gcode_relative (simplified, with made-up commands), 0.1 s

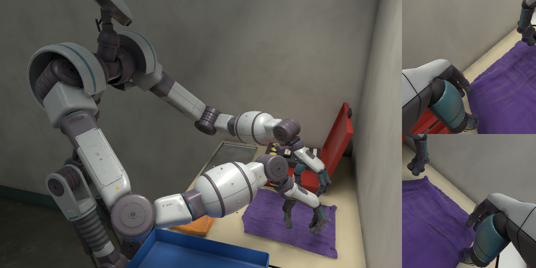R 805 -44 75, 1 0 -100, 98 20 1, 54, tips 21 21 153, 30 95 154, 6 95 154. L 817 198 77, 1 -1 -100, -98 19 -1, 54, tips 22 -21 153, 30 -95 154, 5 -95 155. Base. Camera 805 -1062 802, -31 87 -38, 94 33 0

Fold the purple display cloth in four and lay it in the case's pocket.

T1 G91 G1 X-11.7 Y2.2 Z-8.2 A0.2 B0.3 C-4.1 S54.1
T2 G91 G1 X-11.5 Y0.6 Z-8.9 A0.4 B-0.3 C1.9 S54.2
